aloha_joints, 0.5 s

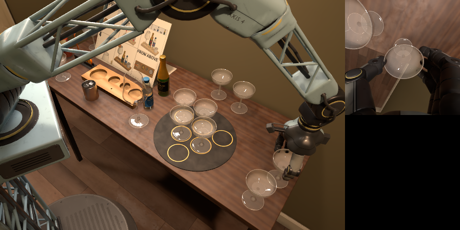R joints 30 55 8 81 -9 44 -65, 770 -329 114, 0 1 -100, 70 72 1, 80, tips 0 -50 177, 30 45 179, 0 54 179, -30 46 179. Torso joints 605. Base. Camera 223 -586 832, 32 61 -72, 89 -46 0
[0.521, 0.966, 0.134, 1.419, -0.149, 0.769, -1.133, 0.53, 0.000, -0.050, 0.177, 0.030, 0.045, 0.179, 0.000, 0.054, 0.179, -0.030, 0.046, 0.179, 0.605, 0.000, 0.000, 0.000]

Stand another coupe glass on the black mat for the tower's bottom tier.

[0.520, 0.952, 0.136, 1.424, -0.148, 0.778, -1.132, 0.42, 0.000, -0.041, 0.176, 0.030, 0.040, 0.179, 0.000, 0.048, 0.179, -0.030, 0.040, 0.179, 0.605, 0.000, 0.000, 0.000]
